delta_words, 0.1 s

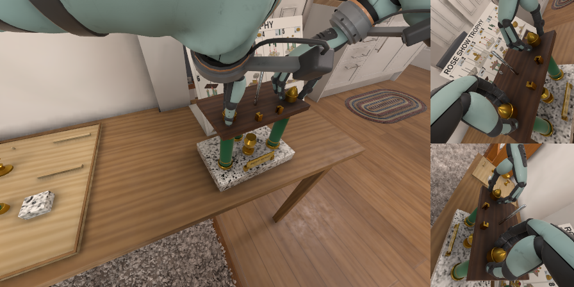R 160 175 302, 0 100 0, -100 0 10, 26, tips 13 20 105, 20 58 106, 6 58 105. L 26 176 235, 0 100 0, -10 0 -99, 26, tips 13 -20 105, 20 -58 106, 6 -58 106. Base. Head 0 21. Camera 369, 0 74 67, 100 0 0

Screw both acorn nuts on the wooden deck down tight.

R down 1 near 1 cw 10 close 12t500510498i500494499m500495499 L right 1 near 1 cw 10 close 11t501490498i500507498m500505498 B500500500
